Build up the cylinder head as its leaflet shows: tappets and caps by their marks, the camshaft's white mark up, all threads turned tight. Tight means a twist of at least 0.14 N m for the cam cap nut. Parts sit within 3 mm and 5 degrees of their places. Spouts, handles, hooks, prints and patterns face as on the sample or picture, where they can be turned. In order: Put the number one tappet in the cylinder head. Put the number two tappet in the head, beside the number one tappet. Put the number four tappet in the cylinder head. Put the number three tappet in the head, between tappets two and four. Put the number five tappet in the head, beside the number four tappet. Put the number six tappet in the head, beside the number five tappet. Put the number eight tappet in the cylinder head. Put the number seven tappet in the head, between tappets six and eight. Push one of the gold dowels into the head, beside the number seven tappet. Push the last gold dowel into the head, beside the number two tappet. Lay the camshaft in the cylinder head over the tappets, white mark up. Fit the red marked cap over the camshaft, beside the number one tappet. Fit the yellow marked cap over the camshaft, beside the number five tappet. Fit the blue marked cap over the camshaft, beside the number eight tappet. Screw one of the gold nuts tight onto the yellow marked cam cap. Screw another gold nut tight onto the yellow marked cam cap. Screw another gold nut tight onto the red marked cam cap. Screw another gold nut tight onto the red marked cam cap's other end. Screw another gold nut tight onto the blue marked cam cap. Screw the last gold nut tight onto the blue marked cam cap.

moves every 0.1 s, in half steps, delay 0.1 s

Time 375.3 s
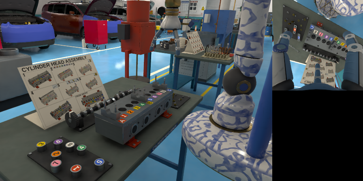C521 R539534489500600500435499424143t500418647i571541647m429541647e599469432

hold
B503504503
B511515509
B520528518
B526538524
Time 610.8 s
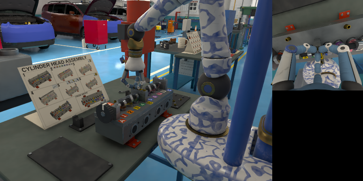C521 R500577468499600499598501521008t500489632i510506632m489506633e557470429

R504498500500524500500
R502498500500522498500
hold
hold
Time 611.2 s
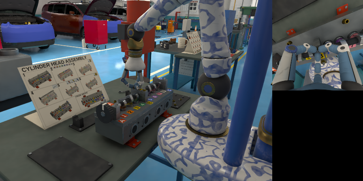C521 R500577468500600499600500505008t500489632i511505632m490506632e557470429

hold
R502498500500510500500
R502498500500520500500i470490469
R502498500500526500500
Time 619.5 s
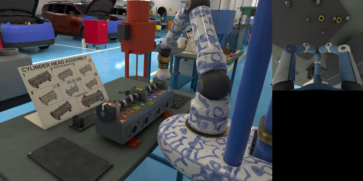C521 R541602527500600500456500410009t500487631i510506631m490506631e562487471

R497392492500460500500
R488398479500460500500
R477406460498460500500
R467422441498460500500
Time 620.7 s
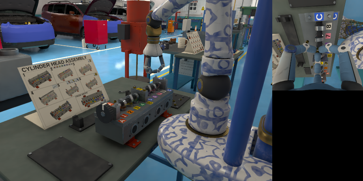C521 R519565488500600501541501409009t500487631i510506631m490506631e565469429

R447502403498460500500
R447502403498462500500
R447502405498462500500
R447502405498462500500
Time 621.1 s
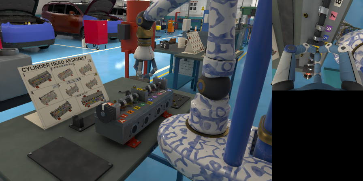C521 R508565467500600501565500424009t500487631i510506631m490506631e565469419

R447502403496462502500
R447502403496462502500
R447504405498460500500
R445504405498460500500
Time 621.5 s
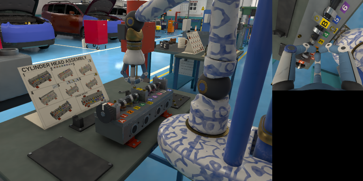C521 R497565447500600500584500446009t500487631i510506631m490506631e565469415

R445506405498462500500
R450508411498464502500
R455510418498468502500
R463514436498474502500
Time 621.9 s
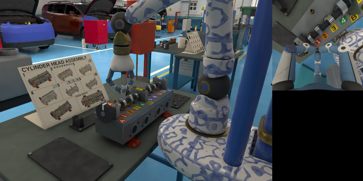C521 R487567427500600500596500472009t500487631i510506631m490506631e561469420

R475522458498480500500
R488520479498488500500
R495510492
hold
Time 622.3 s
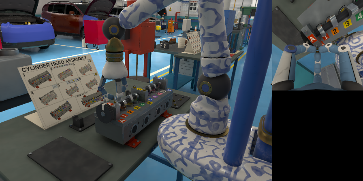C521 R482570419500600499599499484009t500487631i510506631m490506631e555470426

hold
hold
R500508500500496502500
R502516500500490500500
R502518500500486500500
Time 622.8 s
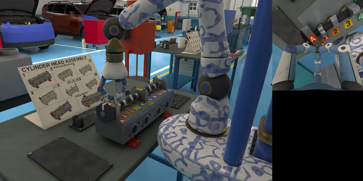C521 R482571419500600499599500485009t500487631i510506631m490506631e555470426

R500514500500488502500
R500510500499492508500
R502508502496498515500
R502506502496500517500e530494485
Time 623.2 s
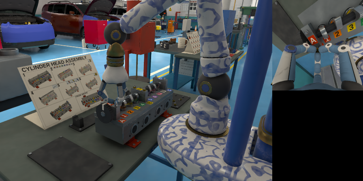C521 R482574419497600499600502493009t500487631i510506631m490506631e554470426

R502506502498500516500e526496501
R502506502497500512500e519498506
hold
R500504502
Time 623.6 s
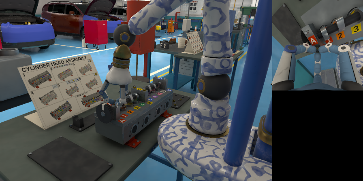C521 R482575419486599497599514492009t500487631i510506631m490506631e560469425

hold
hold
R500504502496528498500t500506497i492495496m508495495
R500504500490572497500i492495495m509494494
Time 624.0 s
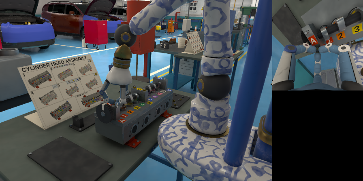C521 R482575419485599496598514490009t500487631i510506631m490506631e560469425

R500504500486604498500
R500504500484614498500
R500504502484614498500
R500504502483614496500
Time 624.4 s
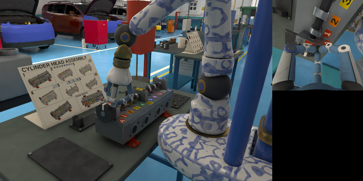C521 R482575419485599497567508426008t500488631i511506631m490506631e560469422

R500504502483614496500
R500504502483614496500
R500504500483614496500
R500504500484614498500
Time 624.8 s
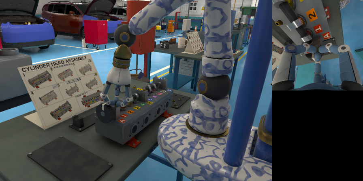C521 R482575419486599497491495401008t500488631i511506631m490506632e560469422

R500504500484614498500
R500504500481614496500
R500504502481614496500
R500504502483614496500i491494494m509494493
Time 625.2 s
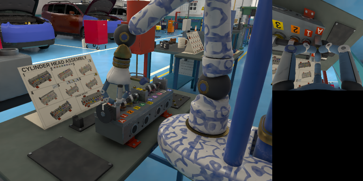C521 R482575419486599496421486440008t500488631i511506632m490506632e560469421

R500504500483614496500
R500504500484614498500
R500504500484614498500
R500504500483614496500
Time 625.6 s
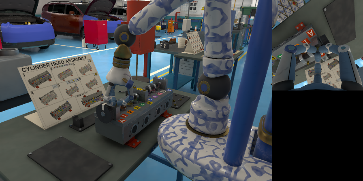C521 R482575419486599496403487519008t500488631i511506632m490506631e560469421

R500504500483614496500
R500504500484612498500
R500504500484614498500
R500504500483614496500
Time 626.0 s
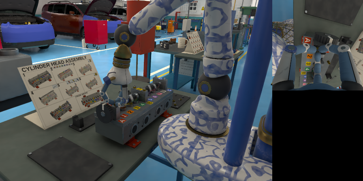C521 R482575419485599496448496585008t500488632i511505632m490506631e560469420

R500504500483614496500
R500504500484614498500
R500504500484614498500
R500504500483612496500
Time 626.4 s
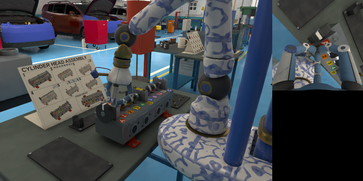C521 R482575419485599496528508596008t500487632i511505632m490505631e560469420

R500504500483612496500
R498504500483614496500m508495495
R498504500486592498500t500503498i496498497m504498498
R498502500492554499500t500499500i500500501m501500500
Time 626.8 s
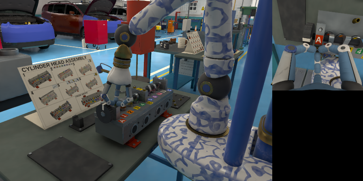C521 R482575419486599496588515545008t500487632i510505631m490505631e560469420

R498502500500496500500i501500501m499500500
R498500500510436501500t500498500i502501500m499501499
R500498500514400502500t500497500i503501500m498501500
R500500500516388502500t500497500i503501500m498502500
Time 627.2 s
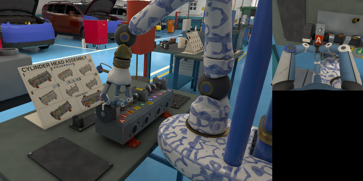C521 R482575419485599496579514559011t500486632i512506632m488506631e560469420

R500500500516388502500i502501500
R500500500514388502500i502502500
R500500500515388504500i501502501m499501501
R500500500517386504500m499501501
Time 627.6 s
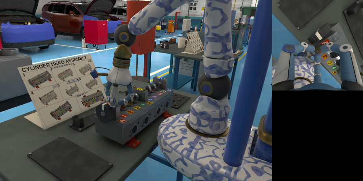C521 R482575419486599495509506599016t500483632i514507632m486507631e560469420

R500500500516388502500t500499501
R500500500516388502500
R500500502516388502500
R500500500516388502500
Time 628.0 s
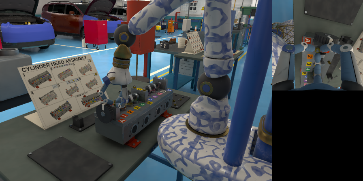C521 R482575419486599496433494574018t500483633i515508633m486508632e560469420

R500500500514388502500
R500500500514386502500
R500498500517388504500
R500498500517388504500
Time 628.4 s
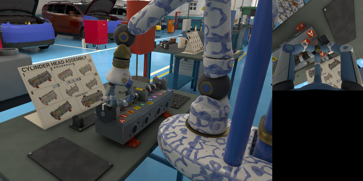C521 R482575419486599496401486500018t500483633i515508633m486508632e560469420

R502500500516388502500
R500500500516388502500
R500500500516388502500e501500508
R500500500516388502500
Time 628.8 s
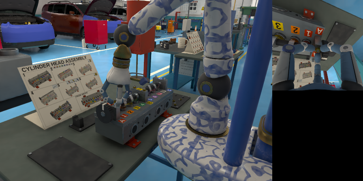C521 R482575419486599496434488426018t500483633i515508633m486508632e560469420

R500500502514388502500
R500500498515386504500
R500500500517388504500
R502500500517388504500
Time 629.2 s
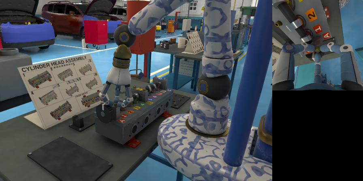C521 R482575419486599496510498401018t500483633i515508633m486508632e560469421

R500500500516388502500
R500500500516388502500
R500500500516388502500
R500500502514388502500
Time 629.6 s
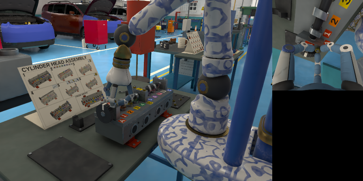C521 R482575419486599496580509440018t500483633i515508633m486508632e560469421

R500500502512410503500e500500516
R500502500508446501500t500501500i499500500e501502528
R502504500502478502500t500505500i496498500m504498500e499502528
R500504500
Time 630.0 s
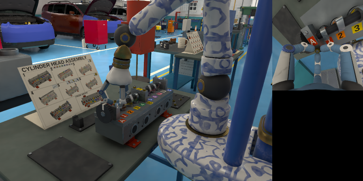C521 R482576419486599496599514491018t500483633i514508633m486508632e560469424

R500502500500498500500t500505500i496497500m504498500
Rt500499500i496497500m499500500
Rt500502498i497498498m503498498
Rt500505496i493497495m507495495
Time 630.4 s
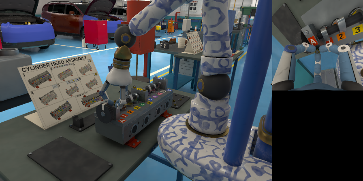C521 R482576419486599496599514493012t500485633i511506633m488507633e560469427

R500500500500502500500t500508495i491495493m510494493
R500500500496530500500t500506496i494497494m507496495e500502504
R500500500490574499500t500505497i494497495
R500500500486602498500
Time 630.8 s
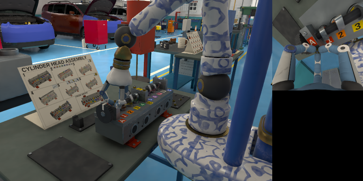C521 R482576419485599496596514477009t500487632i510506631m489506632e560470427

R500498498483612496500t500506497i494496496m508495495
R500498500484612498500t500506496i493495495m509494494
R500498500484612498500t500507496i491495494m510494493
R500498500483612496500m510493492
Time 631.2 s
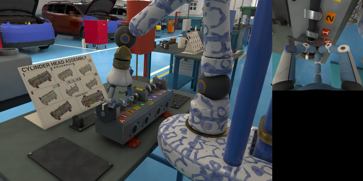C521 R482576419485599496550504413009t500487632i510506631m489507632e560469423

R500500502483612496500
R500500502486612498500
R500500500486612498500
R500500502483612496500
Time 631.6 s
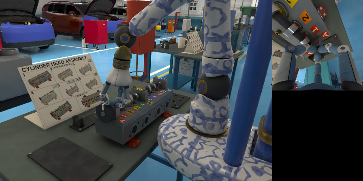C521 R482576419485599497470492405008t500488632i510506632m490507632e560469422

R500500502483612496500
R500500502483612496500
R500500502484614498500
R502500502484614498500
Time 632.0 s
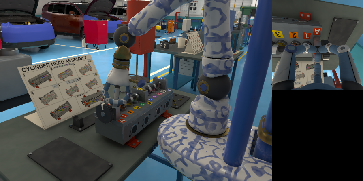C521 R482576419486599496410486459008t500488631i510506632m490506631e559469422

R502500502484612498500
R502500502483610496500
R502500502483612496500t500505497i490494492m509494493
R502500500484612498500
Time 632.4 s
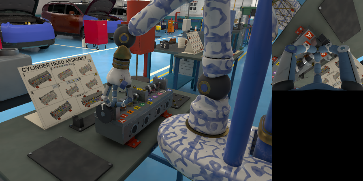C521 R482576419486599496409489539008t500488632i510506632m490506631e559469421

R502500500484612498500
R502500500484612498500
R502500500483614496500
R502500500483612496500
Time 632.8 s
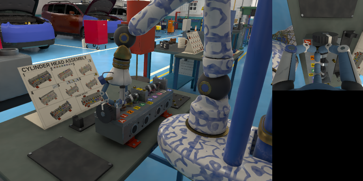C521 R482576419486599496468499595008t500487632i510506632m489505631e560469421

R502502500484612498500
R502502500484612498500
R502500498484612498500
R500500498484612498500
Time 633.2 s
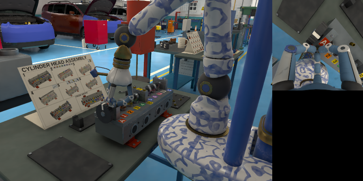C521 R482576419486599496548511587008t500487632i510506631m489505631e560469421

R500502498484612498500i492495493m509496493
R500500498488590497500t500503498i496497497m505498497
R500498500492552499500t500499500i500500501m500499500
R500498500500494500500i501500500m499500500
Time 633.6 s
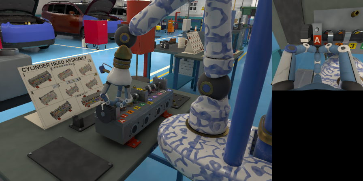C521 R482576419485599496593515534008t500488632i510506631m489506632e560469420

R500496500510434501500t500498500i501501500m498501500
R498498500514400502500t500497500i502501500m497502500
R500498500517388504500t500497500i502502500
R500500500517388504500i502501500
